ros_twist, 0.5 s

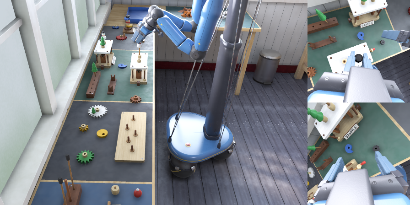R 489 -158 995, 50 7 -87, -44 -84 -31, 94. L 466 23 1064, 47 -27 -84, -50 -87 0, 23. Base. Camera 398 1642 1774, -2 -80 -59, -100 0 3

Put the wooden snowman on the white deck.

right_twist: {linear: {x: 0.000, y: 0.000, z: 0.000}, angular: {x: 0.00, y: 0.00, z: 0.00}}
right_gripper: {position: 0.094}
left_twist: {linear: {x: 0.000, y: -0.002, z: -0.073}, angular: {x: 0.00, y: 0.00, z: 0.00}}
left_gripper: {position: 0.020}
cmd_vel: {linear: {x: 0.000, y: 0.000}, angular: {z: 0.000}}
